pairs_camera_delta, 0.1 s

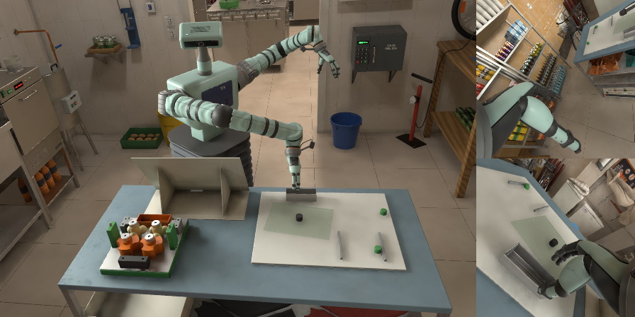R 232 102 1545, 8 84 53, -14 54 -83, 48, tips 13 9 105, 20 70 105, 5 70 105. L 429 -408 1862, 9 85 52, -69 -33 64, 81, tips 13 10 103, 18 -89 104, 3 -89 105. Base. Camera 1003, -9 -85 -53

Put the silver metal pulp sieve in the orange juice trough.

R: position x=+2 y=+18 z=+12 rotation rx=+0.0 ry=+0.3 rz=+0.2 grip=+1 thumb thumb_x=+0 thumb_y=+0 thumb_z=+0 index index_x=+0 index_y=-1 index_z=+1 middle middle_x=+0 middle_y=+0 middle_z=+0 | L: position x=+0 y=+0 z=+0 rotation rx=+0.0 ry=+0.0 rz=-0.1 thumb thumb_x=+0 thumb_y=+0 thumb_z=+0
